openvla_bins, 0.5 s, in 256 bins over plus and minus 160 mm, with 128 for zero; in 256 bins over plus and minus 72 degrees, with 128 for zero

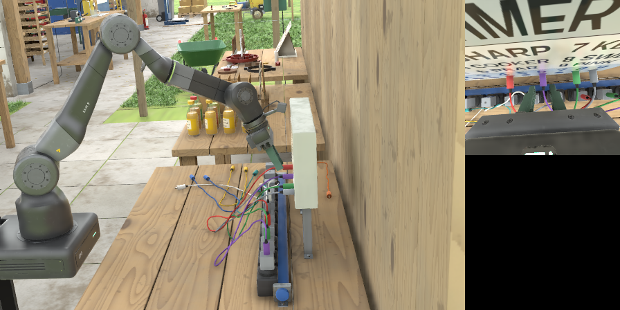R 131 25 1728, 48 84 24, -6 31 -95, 28. Base. Camera 794, -7 -95 -31

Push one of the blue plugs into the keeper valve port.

96 113 183 125 99 125 64 128 128 128
